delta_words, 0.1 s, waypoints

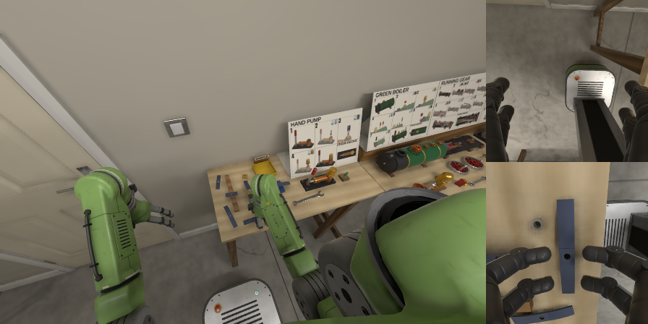R 71 747 307, 0 100 0, 27 0 -96, 31, tips 18 -23 131, 18 23 131, -18 23 131, -18 -23 130. L -322 596 211, 0 100 0, 95 0 30, 126, tips 18 74 147, 18 -74 147, -18 -74 147, -18 74 147. Base. Camera 775, 0 77 64, 100 0 0

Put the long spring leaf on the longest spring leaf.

R left 1 down 24 tipaway 0 close 1t500500500i500500500m500500500r500501500 L right 0 B501501500
